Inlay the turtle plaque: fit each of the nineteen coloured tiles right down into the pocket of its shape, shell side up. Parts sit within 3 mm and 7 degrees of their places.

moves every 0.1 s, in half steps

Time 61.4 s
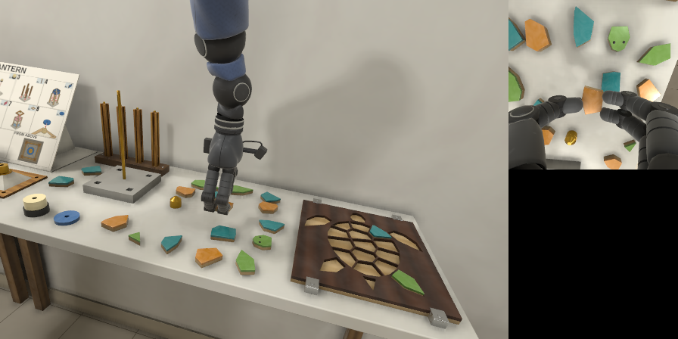C523 R491587401498600501485501401027t500473658i515523660m485522660e485420321

R628496511499508498500e515528513
R626494512499510498500e520534513
R626494512501510497500e523538515
R627498509501510497500e523544520
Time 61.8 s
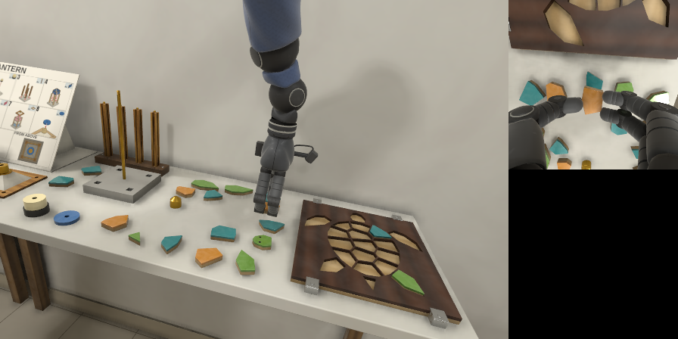C523 R523586404498600500478500403027t500473658i515523660m485522660e488425323

R628498511501510497500e521548525
R628498511501510497500
R628496511501508497500
R626496512501508497500
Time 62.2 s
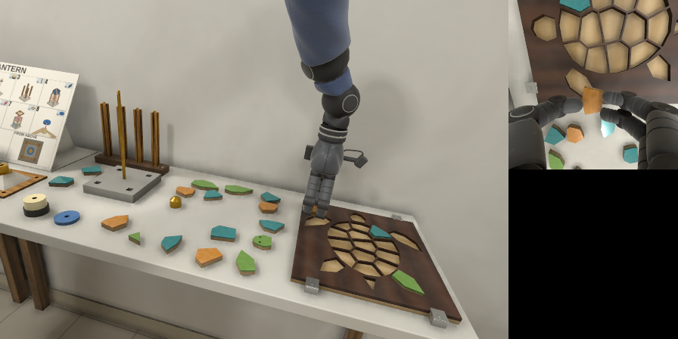C523 R551587407498600500471500404027t500473658i515523660m485522660e492435328

R626496512501508497500
R619498511501508497500
R602506508
R580514508501504497500
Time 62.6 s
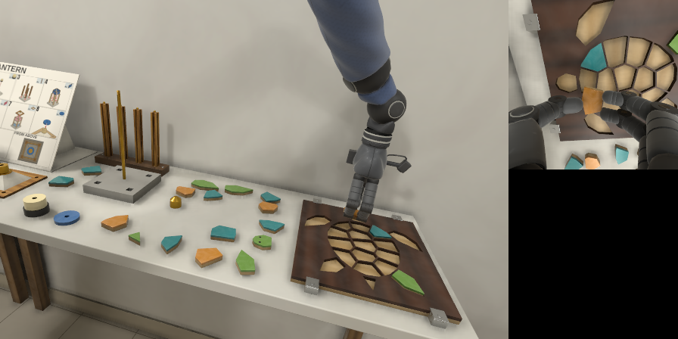C523 R575588409498600500467499406027t500473658i515523660m485522660e496448336

R546522504
R519522502
R502512499
R496502497
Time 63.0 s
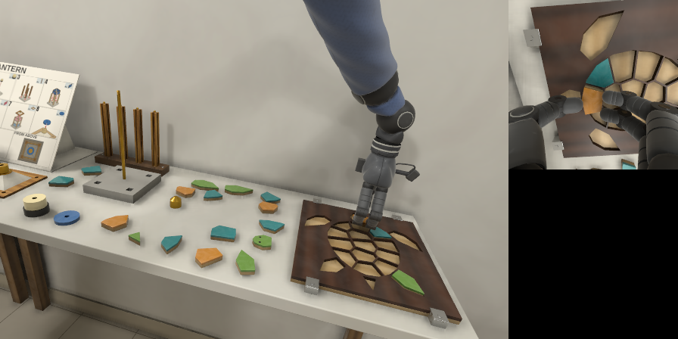C523 R580592410499600500466500406027t500473658i515523660m485522660e497455339

hold
R496496497502500499500
hold
hold
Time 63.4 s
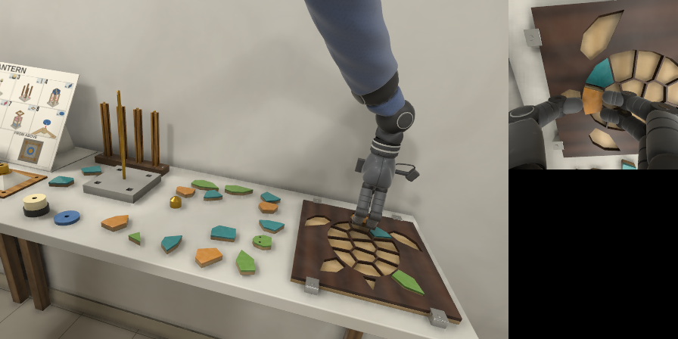C523 R580592410499600501466501406027t500473658i515523660m485522660e498455339

R496500497
R496506497500502500500
R496510497
R497510499
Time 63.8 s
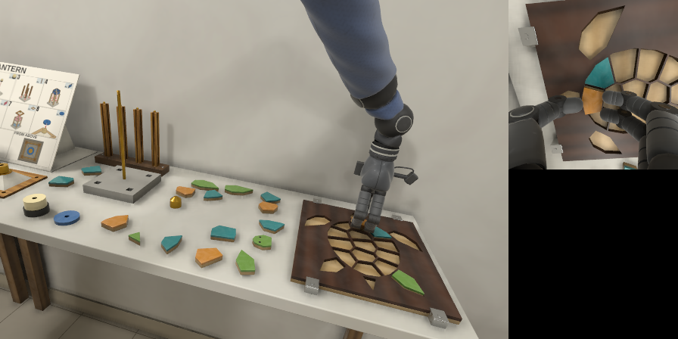C523 R580595410499600501465500406027t500473658i515523660m485522660e498456339

R497508499
R496506497
R496502497
hold
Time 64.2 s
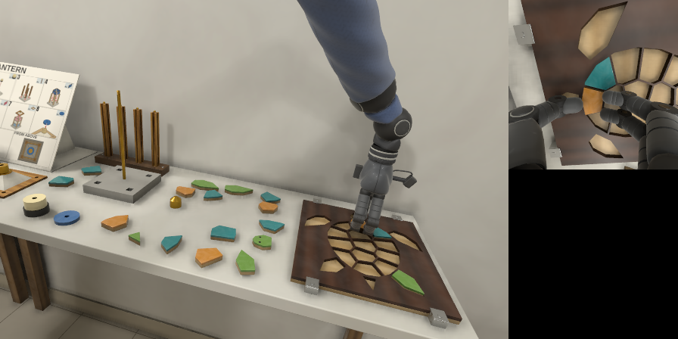C523 R580597410499600501465500406027t500473658i515523660m485522660e498457339

hold
Rt500502500i500499500m500499500
Rt500501500i500500501m500499500
Rt500498500i500502500m500502500
Rt500497500i500503500m500503500
Rt500496500i500504500m500504500
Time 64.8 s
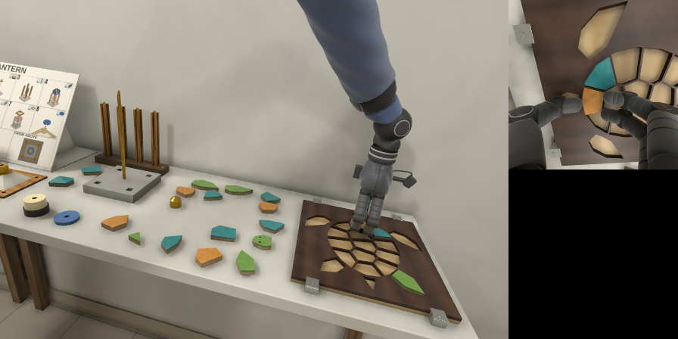C523 R580597410499600501465500406031t500471659i515525660m485524660e498457339

Rt500499500i500503500m500504500
hold
Rt500501500
Rt500501500
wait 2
R497484499t500496500i500504500m500504500
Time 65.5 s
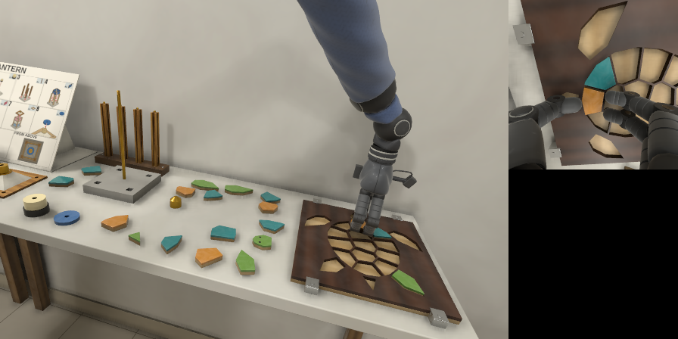C523 R580597410499600501465500406034t500471659i515527660m485527660e498457339

R495472498500502500500t500493500i500507500m500507500
R479458502500510500500m500507500
R459452507500518500500
R432460515499528498500i500502500
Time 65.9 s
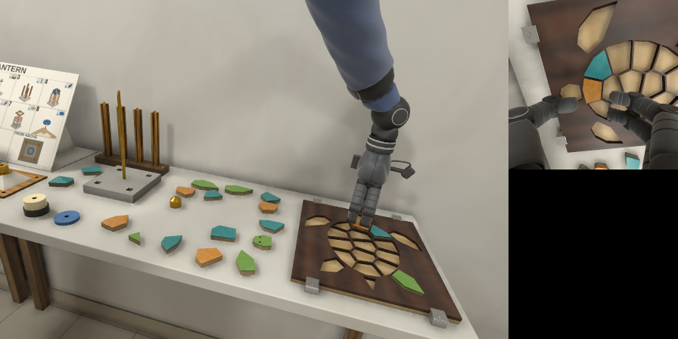C523 R576590411499600501458501409047t500464658i515534660m485534660e497451337

R409474522500536500500
R394486525500542500500
R391494527498544501500
R389498528498546501500
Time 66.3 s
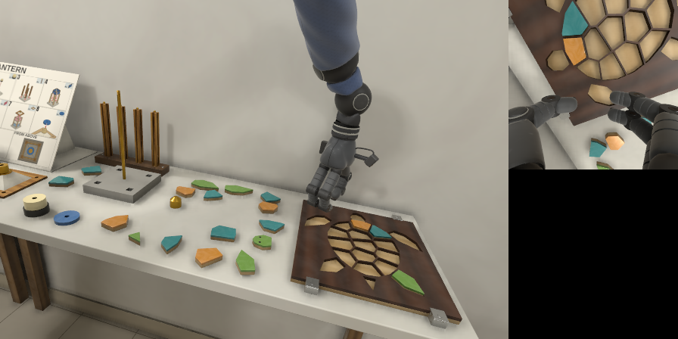C523 R555587417500600501433501425048t500464659i515534660m485535660e496445332

R389498528499548503500
R392498526501544502500
R398502523501540502500
R411508519501532502500
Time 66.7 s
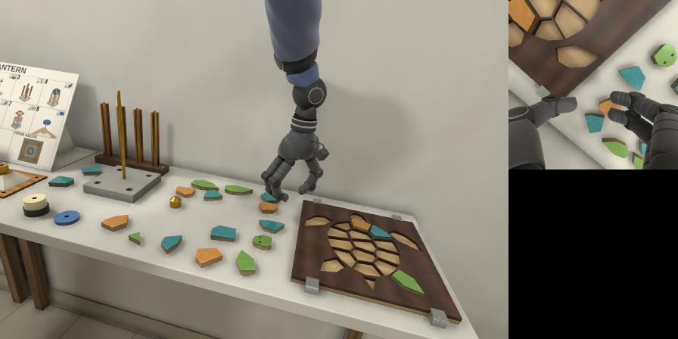C523 R532587423500600501413501451048t500464659i515534660m485535660e497445329

R432514515499524503500
R458518509498514501500
R478518504500508500500
R488510499501504502500
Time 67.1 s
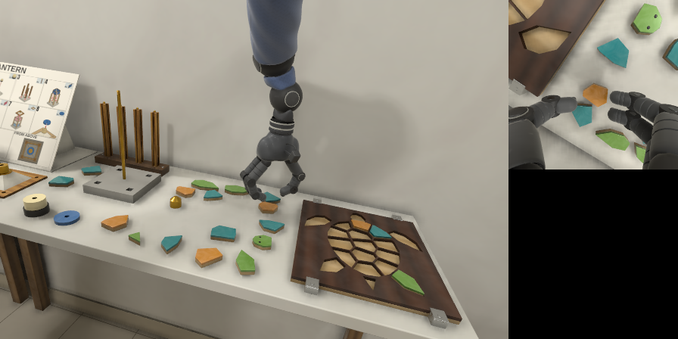C523 R523591426500600500407500462048t500464659i515534660m485535660e498447331

hold
hold
hold
R497506499
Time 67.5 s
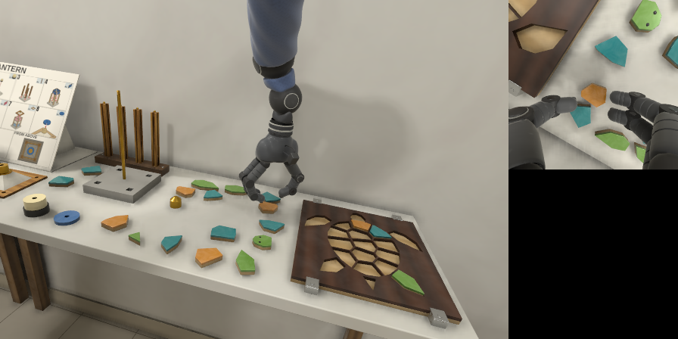C523 R522592426499600500407500463048t500464659i515534660m485535660e498448331

R497516499
R498522496
R498522496
R498516496
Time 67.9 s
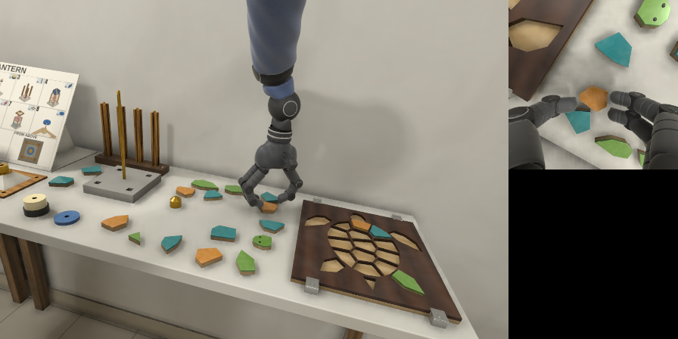C523 R522597426499600500407499463048t500464659i515534660m485535660e499451332

R499508498
hold
hold
R498496496
hold
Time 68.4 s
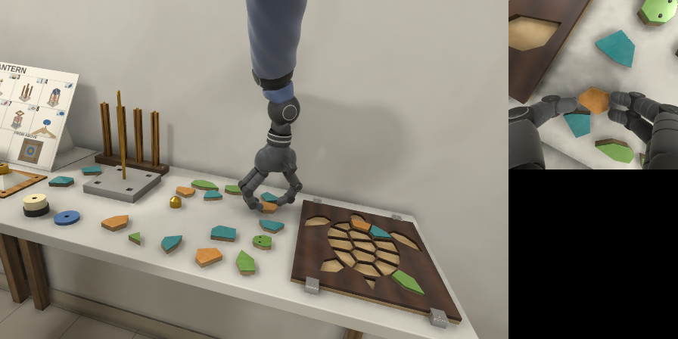C523 R522598426499600500407500463048t500464659i515534660m485535660e499452332

Rt500504500i500496500m500496500
Rt500505500i500495500m500495500
Ri500495500
Rt500502500i500499500m500499500
Rt500503499i500499499m500499499
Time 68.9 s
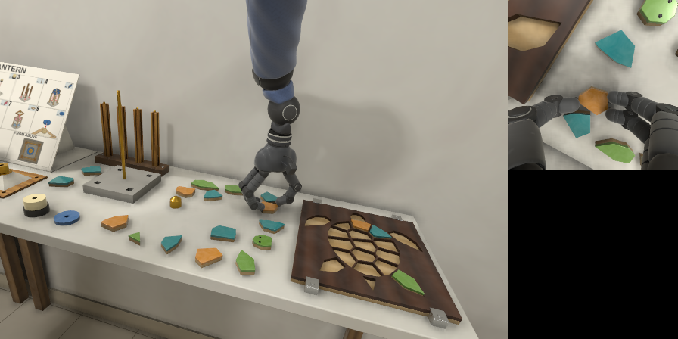C523 R522598426499600500407499463041t500467659i515531660m485531660e499452332

Rt500504499i500498499m500498499
hold
Rm500497499
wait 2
R496482497
R500468496
R513452485500502500500
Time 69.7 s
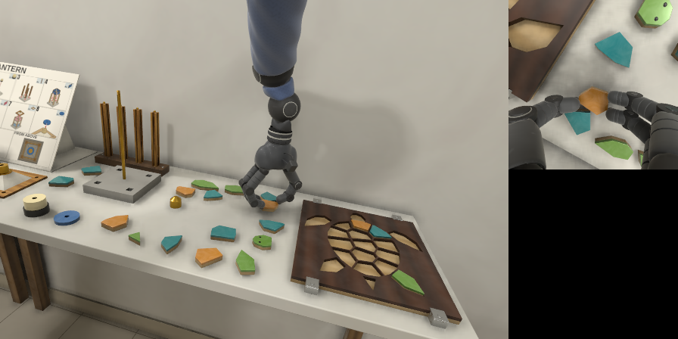C523 R522596425499600500407500463041t500468659i515531660m485531660e499450331

R529444473500504500500
R556454450500506500500
R578470431500508500500
R592486419500510500500
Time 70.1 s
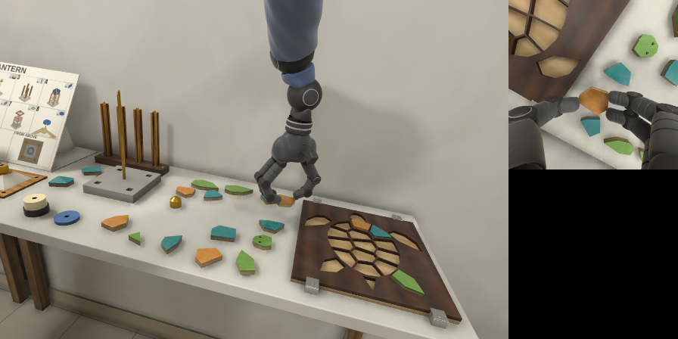C523 R533587416499600501405499467041t500468659i515531660m485531660e501447321

R596492418499512498500e516508461
R595496416499512498500
R594496419499510498500
R594498419499510498500
